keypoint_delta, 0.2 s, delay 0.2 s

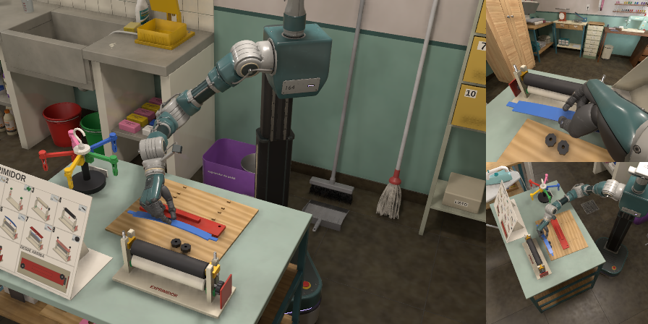R -197 1026 1238, 49 82 -31, -43 -9 -90, 5, tips 15 32 123, 16 59 124, 7 45 63, -10 43 56, -22 42 51. Base. Camera 1171, 1 55 83, 100 -2 0

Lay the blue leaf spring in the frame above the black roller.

R504445424501499498506501507t502511497i502489496m500500501r500500500l500500500 B500500500
